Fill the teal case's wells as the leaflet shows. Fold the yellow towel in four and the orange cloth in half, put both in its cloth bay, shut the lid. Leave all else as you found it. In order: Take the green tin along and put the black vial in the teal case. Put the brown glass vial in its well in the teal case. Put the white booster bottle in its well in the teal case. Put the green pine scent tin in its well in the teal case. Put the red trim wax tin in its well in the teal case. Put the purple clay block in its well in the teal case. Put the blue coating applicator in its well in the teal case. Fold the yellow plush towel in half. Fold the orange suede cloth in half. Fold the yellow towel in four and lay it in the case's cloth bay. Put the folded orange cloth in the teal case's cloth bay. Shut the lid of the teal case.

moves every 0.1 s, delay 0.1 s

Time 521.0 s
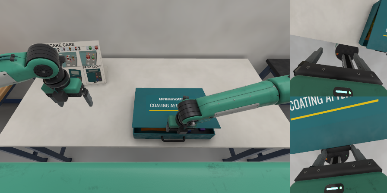C555 R539666311500600510600500498080e624579311 L433618322500600500600500501105e349562281 E500554

R501529493502500500500
R501521495501500500500
R501515496500500500500
R500506497
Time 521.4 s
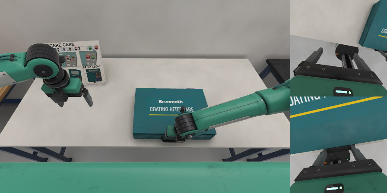C555 R539677310499599514600501498080e623585310 L433618322500600500600500501105e349562281 E500554

hold
hold
hold
R500499499500500500500
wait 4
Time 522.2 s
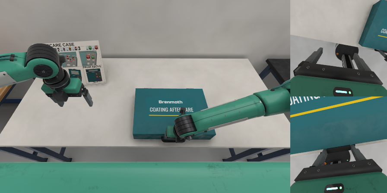C555 R539678310500599514600501498080e623585310 L433618322500600500600500501105e349562281 E500554

hold
hold
hold
R500499499500500500520
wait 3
